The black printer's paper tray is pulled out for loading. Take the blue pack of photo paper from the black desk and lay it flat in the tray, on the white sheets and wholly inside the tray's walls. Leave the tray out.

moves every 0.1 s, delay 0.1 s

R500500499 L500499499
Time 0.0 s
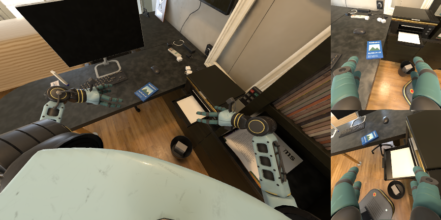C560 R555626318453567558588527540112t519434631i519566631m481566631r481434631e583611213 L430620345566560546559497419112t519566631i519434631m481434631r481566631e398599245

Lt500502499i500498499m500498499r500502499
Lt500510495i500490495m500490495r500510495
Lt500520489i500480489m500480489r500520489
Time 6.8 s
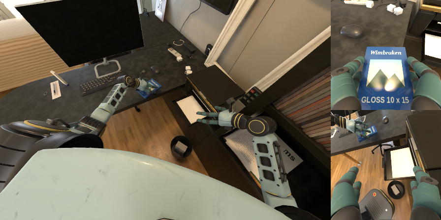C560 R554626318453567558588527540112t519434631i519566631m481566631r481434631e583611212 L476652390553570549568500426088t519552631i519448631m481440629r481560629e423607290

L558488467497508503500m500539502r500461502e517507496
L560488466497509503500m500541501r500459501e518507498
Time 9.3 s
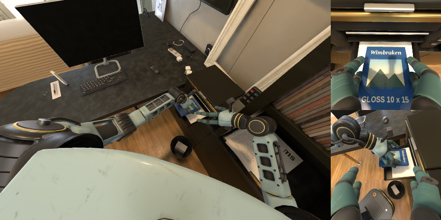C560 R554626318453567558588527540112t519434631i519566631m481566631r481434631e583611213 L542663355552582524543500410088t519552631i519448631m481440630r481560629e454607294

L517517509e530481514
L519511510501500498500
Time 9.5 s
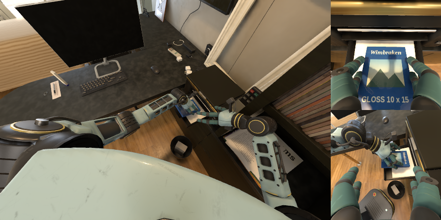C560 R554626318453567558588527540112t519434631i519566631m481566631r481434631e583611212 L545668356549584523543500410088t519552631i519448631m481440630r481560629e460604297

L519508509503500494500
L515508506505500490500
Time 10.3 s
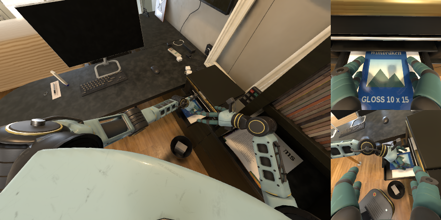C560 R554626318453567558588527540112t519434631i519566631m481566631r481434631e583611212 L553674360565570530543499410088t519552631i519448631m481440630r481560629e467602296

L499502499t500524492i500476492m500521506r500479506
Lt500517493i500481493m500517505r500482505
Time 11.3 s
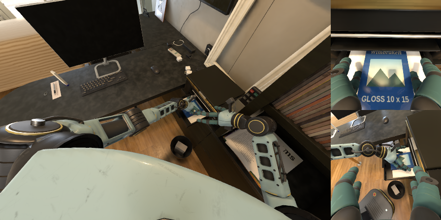C560 R554627318453567558588527540112t519434631i519566631m481566631r481434631e583611213 L553676360567567532543500410112t519577624i519422624m481436631r481564631e467601297

Lm500492496r500507497
L498496498m500490495r500509495
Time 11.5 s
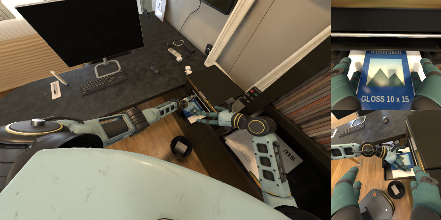C560 R554626318453567558588527540112t519434631i519566631m481566631r481434631e583611213 L553676360567567532543500410112t519577624i519422624m481433629r481567630e467602296

L496489497m500491496r500509495
L493480496m500494497
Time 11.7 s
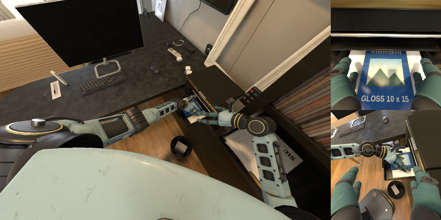C560 R554626318453567558588527540112t519434631i519566631m481566631r481434631e583611212 L553676360567567532543500410112t519577624i519422624m481427626r481572627e467602296

L489469494
L486461492500500501500r500502499
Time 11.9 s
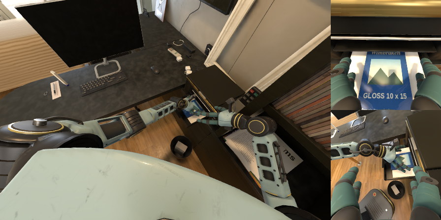C560 R554626318453567558588527540112t519434631i519566631m481566631r481434631e582611212 L552672360567567532543500410112t519577624i519422624m481423625r481576625e464604295

L482454490
L479449489499500502500e466512491
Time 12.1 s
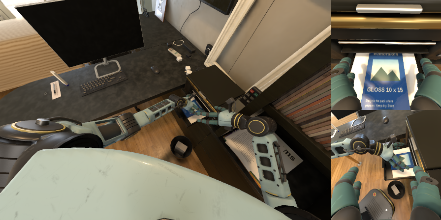C560 R554626318453567558588527540112t519434631i519566631m481566631r481434631e583611212 L550666358567567532543500410112t519577624i519422624m481423624r481577625e458606294

L477446488499500502500e468509493
L477447488499500503500e472505496
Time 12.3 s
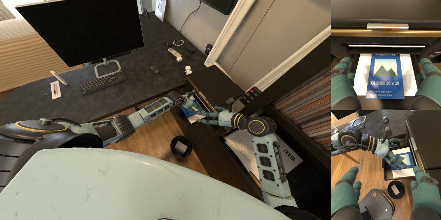C560 R554626318453567558588527540112t519434631i519566631m481566631r481434631e583611213 L545656356566568532543500410112t519577624i519422624m481423624r481577624e449609292

L479453490499501503500e477502499
L483463492
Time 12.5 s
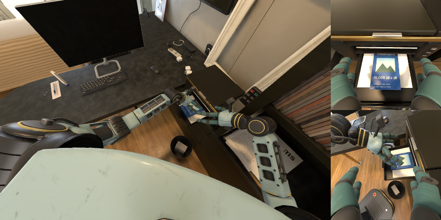C560 R554626318453567558588527540112t519434631i519566631m481566631r481434631e583611213 L543649355565569532543500410112t519577624i519422624m481423624r481577624e447610292

L489477494
hold
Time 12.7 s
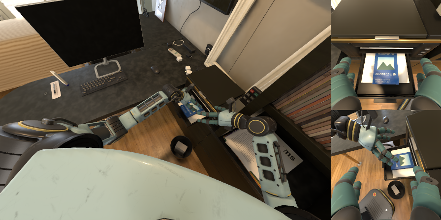C560 R554626318453567558588527540112t519434631i519566631m481566631r481434631e583611213 L540643354564570531543501410112t519577624i519422624m481423624r481577624e444610292

hold
hold
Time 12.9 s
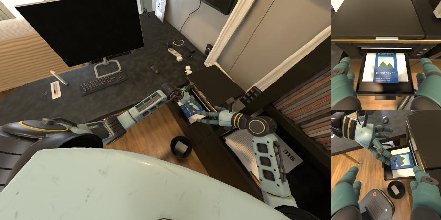C560 R554626318453567558588527540112t519434631i519566631m481566631r481434631e583611213 L539642354564571531543501410112t519577624i519422624m481423624r481577624e442610292

hold
hold
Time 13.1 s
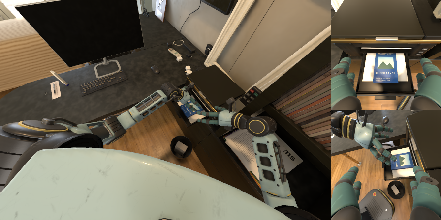C560 R554626318453567558588527540112t519434631i519566631m481566631r481434631e583611213 L539642354564571531543500410112t519577624i519422624m481423624r481577624e442610292

hold
hold
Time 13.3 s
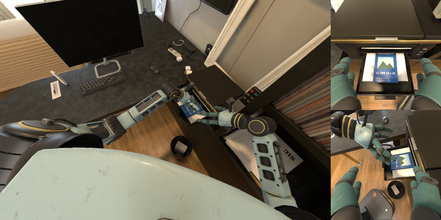C560 R554626318453567558588527540112t519434631i519566631m481566631r481434631e583611213 L539642354564571530543500410112t519577624i519422624m481423624r481577624e442610292

hold
hold
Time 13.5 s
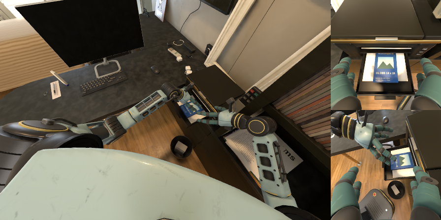C560 R554626318453567558588527540112t519434631i519566631m481566631r481434631e583611213 L539642354564571530543500410112t519577624i519422624m481423624r481577624e442610292

hold
hold
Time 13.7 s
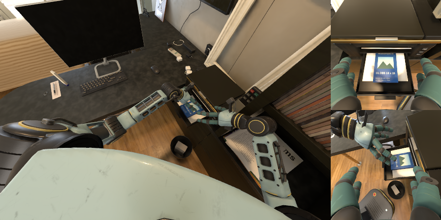C560 R554626318453567558588527540112t519434631i519566631m481566631r481434631e583611213 L539642354564571530543500410112t519577624i519422624m481423624r481577624e442610292

done
